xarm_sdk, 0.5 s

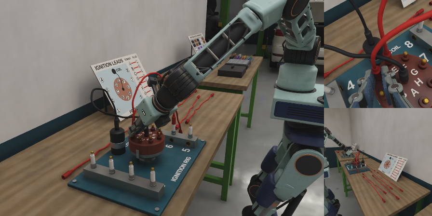R 495 438 961, 66 -27 -70, -39 -92 -1, 15. Base. Camera 98 1087 1328, 39 -85 -36, -91 -42 0
arm.set_servo_cartesian([495.1, 438.3, 960.7, -179.2, -45.2, -23.6])
arm.set_gripper_position(90)
base.move(0.0, 0.0, 0.0)

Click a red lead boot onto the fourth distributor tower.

arm.set_servo_cartesian([495.5, 435.1, 959.7, -179.8, -44.6, -23.7])
arm.set_gripper_position(153)
base.move(0.0, -0.1, 0.0)
